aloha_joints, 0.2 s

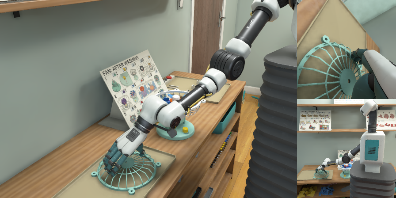R joints 39 7 33 -6 -34 -6, 625 -350 33, 2 -26 -97, 100 4 1, 96, tips 14 -24 116, 21 118 116, 4 118 118, -13 119 114, -28 116 94. Torso joints 455. Base. Camera 1101 267 627, -63 -66 -41, -72 69 -2
[0.682, 0.124, 0.583, -0.107, -0.586, -0.109, 1.00, 0.014, -0.024, 0.116, 0.021, 0.118, 0.116, 0.004, 0.118, 0.118, -0.013, 0.119, 0.114, -0.028, 0.116, 0.094, 0.455, 0.000, 0.000, 0.000]

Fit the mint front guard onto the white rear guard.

[0.682, 0.124, 0.581, -0.106, -0.585, -0.109, 1.00, 0.015, -0.013, 0.123, 0.021, 0.107, 0.123, 0.004, 0.106, 0.125, -0.013, 0.107, 0.121, -0.028, 0.105, 0.102, 0.455, 0.000, 0.000, 0.000]
